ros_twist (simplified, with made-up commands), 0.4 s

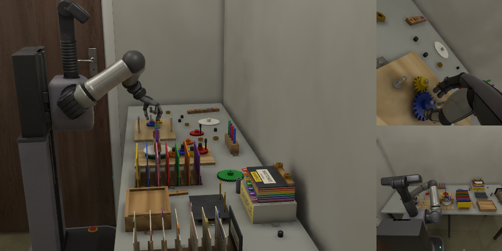R 383 143 54, 0 0 -100, 100 -8 0, 31, tips 12 17 105, 20 60 105, 5 61 106, -8 35 49. Base. Camera 302 -1890 655, 12 95 -30, 99 -12 -1

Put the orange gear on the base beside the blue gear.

twist: {linear: {x: 0.090, y: -0.150, z: 0.109}, angular: {x: 0.00, y: 0.00, z: -0.13}}
gripper: {position: 0.037}
thumb: {thumb_x: 0.000, thumb_y: 0.000, thumb_z: 0.000}
index: {index_x: 0.000, index_y: 0.000, index_z: 0.000}
middle: {middle_x: 0.000, middle_y: 0.000, middle_z: 0.000}
ring: {ring_x: 0.000, ring_y: -0.004, ring_z: 0.012}
cmd_vel: {linear: {x: 0.000, y: 0.000}, angular: {z: 0.000}}
